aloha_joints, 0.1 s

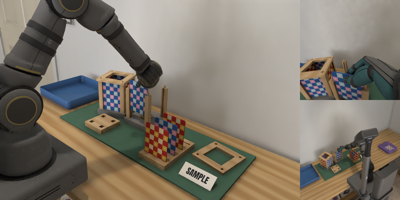R joints 7 27 -9 113 -85 -48 114, 540 49 189, 6 77 -64, 100 -8 -1, 0, tips 13 32 104, 18 43 106, 3 45 105. Torso joints 574. Base. Camera -167 -582 559, 71 58 -41, 64 -77 3
[0.117, 0.465, -0.154, 1.970, -1.489, -0.837, 1.989, 0.00, 0.013, 0.032, 0.104, 0.018, 0.043, 0.106, 0.003, 0.045, 0.105, 0.574, 0.000, 0.000, 0.000]

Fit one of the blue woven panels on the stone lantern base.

[0.128, 0.543, -0.139, 1.969, -1.413, -0.843, 1.886, 0.01, 0.015, 0.041, 0.101, 0.017, 0.037, 0.103, 0.004, 0.043, 0.103, 0.574, 0.000, 0.000, 0.000]
